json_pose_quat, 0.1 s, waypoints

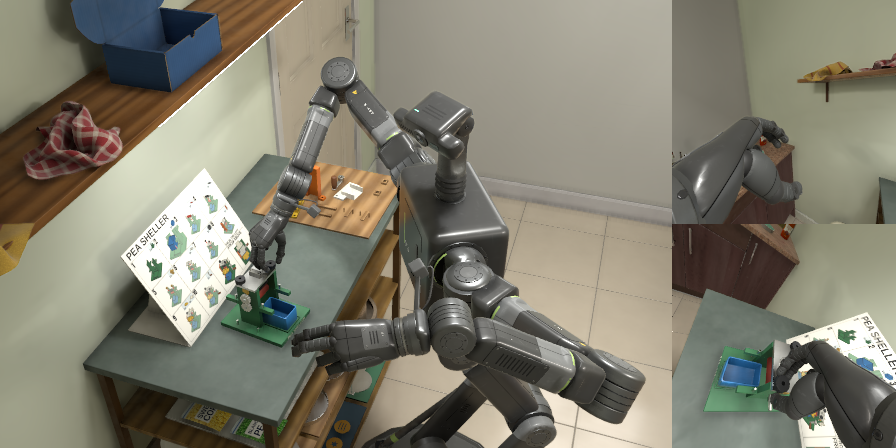R 380 -229 167, -1 -1 -100, 86 51 -1, 27, tips 15 26 125, 23 68 125, 6 68 126, -10 40 66, -21 39 59. L 333 419 509, 61 -45 -65, -80 -35 -50, 61, tips 15 -8 124, 24 -85 125, 6 -85 125, -10 -40 66, -21 -39 59. Base. Camera 406 1268 1382, -11 -80 -59, -99 16 -3
{"right": {"position": [0.380, -0.229, 0.167], "rotation": [0.002, -0.494, -0.869, 0.006], "gripper": 0.027, "thumb": [0.015, 0.026, 0.125], "index": [0.023, 0.068, 0.125], "middle": [0.006, 0.068, 0.126], "ring": [-0.010, 0.040, 0.066], "little": [-0.021, 0.039, 0.059]}, "left": {"position": [0.333, 0.419, 0.509], "rotation": [0.016, -0.707, 0.572, -0.415], "gripper": 0.061, "thumb": [0.015, -0.008, 0.124], "index": [0.024, -0.085, 0.125], "middle": [0.006, -0.085, 0.125], "ring": [-0.010, -0.040, 0.066], "little": [-0.021, -0.039, 0.059]}, "base": [0.000, 0.000, 0.000]}

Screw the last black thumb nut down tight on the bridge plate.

{"right": {"position": [0.383, -0.228, 0.169], "rotation": [0.001, -0.366, -0.931, 0.003], "gripper": 0.026, "thumb": [0.015, 0.027, 0.124], "index": [0.024, 0.068, 0.125], "ring": [-0.010, 0.040, 0.065]}, "left": {"position": [0.334, 0.420, 0.508], "rotation": [0.017, -0.711, 0.568, -0.414], "gripper": 0.062, "little": [-0.021, -0.039, 0.060]}, "base": [-0.001, 0.000, 0.000]}
